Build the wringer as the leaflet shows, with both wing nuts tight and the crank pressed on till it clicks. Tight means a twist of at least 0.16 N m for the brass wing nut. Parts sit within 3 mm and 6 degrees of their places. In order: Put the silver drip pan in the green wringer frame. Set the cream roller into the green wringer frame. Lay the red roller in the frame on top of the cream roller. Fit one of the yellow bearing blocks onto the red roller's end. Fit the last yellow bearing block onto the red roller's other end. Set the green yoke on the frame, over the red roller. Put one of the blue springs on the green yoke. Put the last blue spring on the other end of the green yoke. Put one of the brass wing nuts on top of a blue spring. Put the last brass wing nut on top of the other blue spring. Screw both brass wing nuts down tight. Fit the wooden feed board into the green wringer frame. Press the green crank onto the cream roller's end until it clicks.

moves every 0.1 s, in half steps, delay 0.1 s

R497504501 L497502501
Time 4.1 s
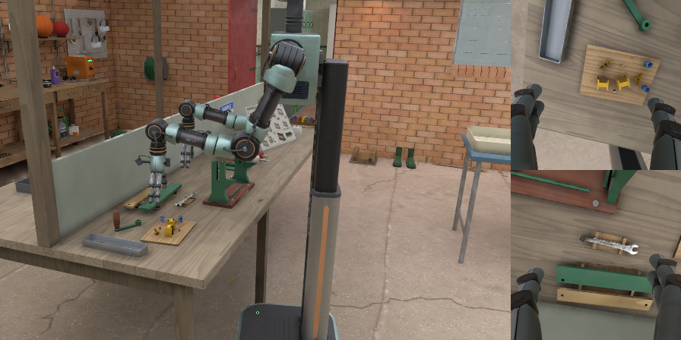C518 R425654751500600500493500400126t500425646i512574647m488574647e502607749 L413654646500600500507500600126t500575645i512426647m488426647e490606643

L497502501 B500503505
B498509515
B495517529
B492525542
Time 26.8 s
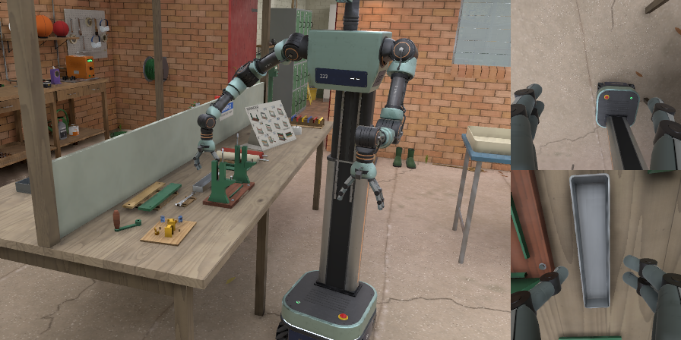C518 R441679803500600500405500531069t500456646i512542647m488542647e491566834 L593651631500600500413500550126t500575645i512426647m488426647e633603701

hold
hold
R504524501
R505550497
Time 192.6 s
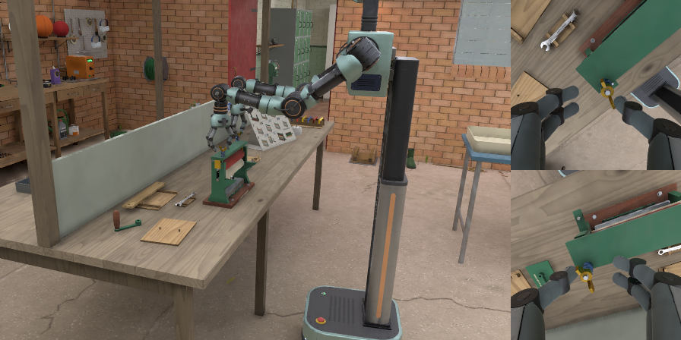C518 R479632800500600500444500417043t500469646i512529646m488529646e559581795 L463632729501600500590499544043t500531646i512471647m488471647e539580707

Rt500501499 Lt500499500
hold
Rt500502499 Lt500498500
Rt500502500
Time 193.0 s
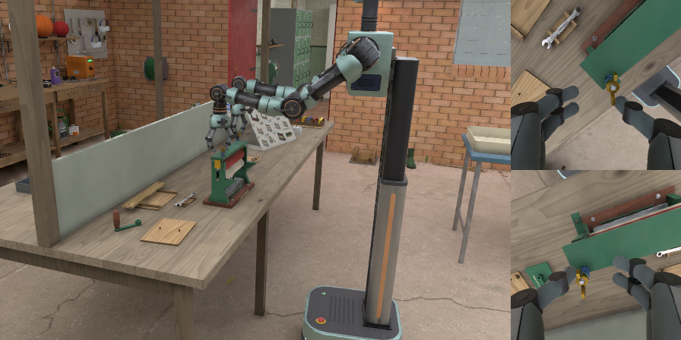C518 R479632799500600500444500417044t500468645i512529646m488529646e559581794 L462632728501600500590499544043t500532646i512471647m488471647e539580706

R502498501t500499500i500496500m500496500 L504498501t500500499i500505500m500505500
R501498503500498500500 L505498504t500501500
R501498509500496500500m500496500 L508498507i500505500m500505500
R503498516500494500500i500496500m500496500 L511498512500498500500i500505500m500505500
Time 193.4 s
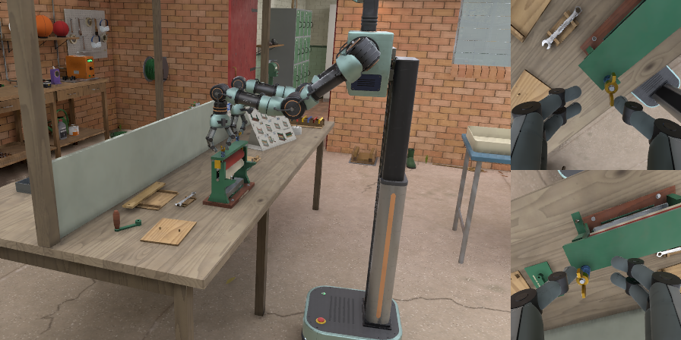C518 R479632800500600500445500416041t500468645i512526646m488525646e559581795 L463632728501600500590499544039t500531645i512475647m488475646e539581706

R504500520500494500500i500496500m500496500 L514500517500496500500t500499500i500501500m500501500
R505500525500492500500m500496500 L518500522499496502500t500491498i500505498m500505498
R504500526500492500500i500500501m500501500 L516500522499496502500t500497500i500503500m500502500
R504502520502492501500t500508499i500496499m500495499 L513502519500496500500t500496500
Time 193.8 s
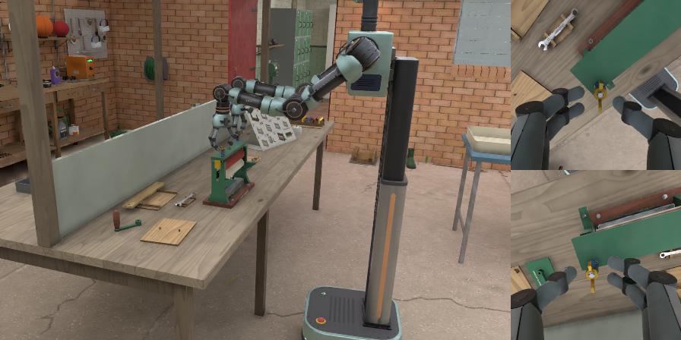C518 R479632804500600500450500413037t500467645i512522646m488521646e559581797 L465632732500600500589500546031t500528645i512479646m488479646e541582708

R501506509t500503500i500498500m500499500 L506506508t500497501
R500508500500498500500t500510500i500498500 L502506501t500496500
Rt500504501i500497501m500497501 L499504496t500496500i500505500m500504500
Rt500504501i500496501 Lt500495500
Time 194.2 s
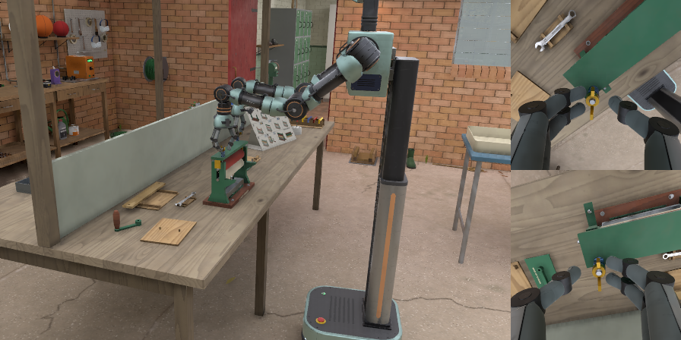C518 R479634806500600500453500412028t500475645i512521646m488520646e559581799 L466634734500600500588500548027t500524645i512480646m488480646e542582710

R503498499t500504500i500495500m500496500 Li500505500m500505500
Rt500505500i500494500m500495500 Lt500496500i500505500m500505500
Rt500506500i500494500m500495500 Lt500495500i500505500m500505500
Rt500505500i500495500m500495500 Li500502500m500505500
